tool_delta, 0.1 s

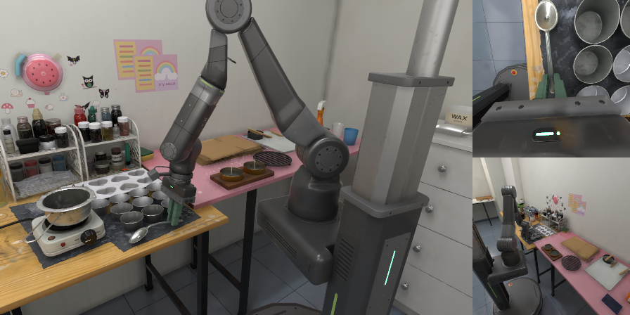R -163 506 778, -15 98 -16, -70 1 71, 11. Base. Camera 1292, 2 36 93, 100 -5 0

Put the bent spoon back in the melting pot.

R508500463500500500495 B500500500
